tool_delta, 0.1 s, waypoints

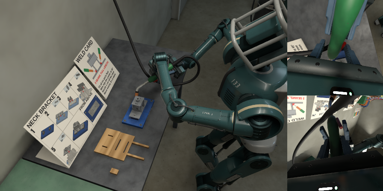R 87 950 1091, -80 -17 -58, 51 33 -80, 33. L 47 969 1072, -7 92 39, 52 37 -77, 58. Base. Camera 1117, -2 72 69, 100 2 0

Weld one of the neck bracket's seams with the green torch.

R499500500500499501491 L500501501500499500500 B500500500
